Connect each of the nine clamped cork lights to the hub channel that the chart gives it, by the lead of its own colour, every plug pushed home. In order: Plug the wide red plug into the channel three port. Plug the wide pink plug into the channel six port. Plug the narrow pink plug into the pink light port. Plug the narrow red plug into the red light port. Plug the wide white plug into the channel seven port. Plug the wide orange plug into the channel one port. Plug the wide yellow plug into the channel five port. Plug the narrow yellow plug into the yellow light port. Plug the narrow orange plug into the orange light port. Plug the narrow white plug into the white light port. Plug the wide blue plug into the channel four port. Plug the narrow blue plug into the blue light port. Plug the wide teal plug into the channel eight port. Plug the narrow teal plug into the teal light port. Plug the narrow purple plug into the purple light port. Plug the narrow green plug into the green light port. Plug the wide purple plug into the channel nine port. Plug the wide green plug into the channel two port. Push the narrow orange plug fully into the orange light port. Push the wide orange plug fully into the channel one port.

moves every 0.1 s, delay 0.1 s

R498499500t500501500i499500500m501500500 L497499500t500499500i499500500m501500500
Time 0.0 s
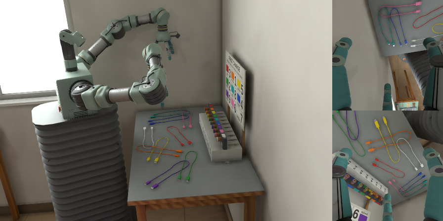C523 R479651648500600500464500593142t500418647i571541647m429541647e478616582 L491623763500600500537500407142t500582647i571459647m429459647e421579758

R498497500t500509500i492496500m508496500 L497498500t500491500i492505500m508505500
R498496500t500512500i490494500m510494500 L497496500t500488500i490506500m510506500
R499495501t500511500i491494500m509494500 Lt500489500i490506500m510506500
R499496501t500508499i491495499m509495499 L498496500t500492500i491505500m509505500
Rt500506500i491495500m509495500 Lt500494500i490506500m510506500
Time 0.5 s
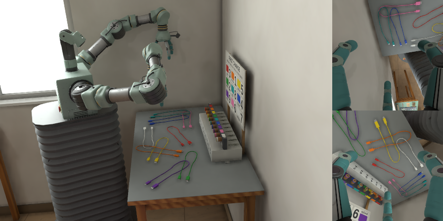C523 R479650648499600500464500593123t500431647i560535647m440535647e478615582 L491623763500600500537500407123t500570647i560465647m440465647e421578757

Rt500505500i491495500m509495500 Lt500495500i490506500m510506500
Rt500506500i490494500m510494500 Lt500495500i490505500m510505500
Rt500507500i490494500m510494500 L497500500t500493500i490506500m510506500
Rt500508500i490494500m510494500 Lt500492500i490506500m510506500
